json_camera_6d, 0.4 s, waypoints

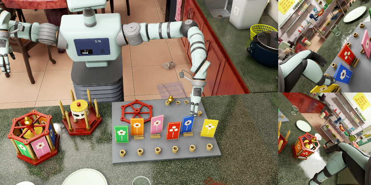R -575 -127 1137, 0 73 68, 8 68 -73, 81, tips 13 -10 103, 18 89 104, 3 90 105. L 245 80 1169, -1 73 68, 11 -68 73, 44, tips 13 -11 105, 18 -68 106, 3 -67 105. Base. Camera 1036, 0 -73 -68
{"right": {"position": [-0.575, -0.127, 1.137], "rotation": [0.997, -0.053, 0.063, 0.082, 0.679, -0.730], "gripper": 0.081, "thumb": [0.013, -0.010, 0.103], "index": [0.018, 0.089, 0.104], "middle": [0.003, 0.090, 0.105]}, "left": {"position": [0.245, 0.080, 1.169], "rotation": [-0.994, -0.082, 0.074, 0.110, -0.676, 0.729], "gripper": 0.044, "thumb": [0.013, -0.011, 0.105], "index": [0.018, -0.068, 0.106], "middle": [0.003, -0.067, 0.105]}, "base": [0.000, 0.000, 0.000]}

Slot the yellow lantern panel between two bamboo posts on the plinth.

{"right": {"position": [-0.575, -0.127, 1.137], "rotation": [0.997, -0.054, 0.062, 0.082, 0.680, -0.729], "gripper": 0.081, "thumb": [0.013, -0.010, 0.103], "index": [0.018, 0.089, 0.104], "middle": [0.003, 0.090, 0.105]}, "left": {"position": [0.326, 0.106, 1.165], "rotation": [-0.992, -0.088, 0.092, 0.127, -0.676, 0.726], "gripper": 0.043, "thumb": [0.013, -0.012, 0.105], "index": [0.018, -0.068, 0.105], "middle": [0.003, -0.068, 0.105]}, "base": [0.000, 0.000, 0.000]}
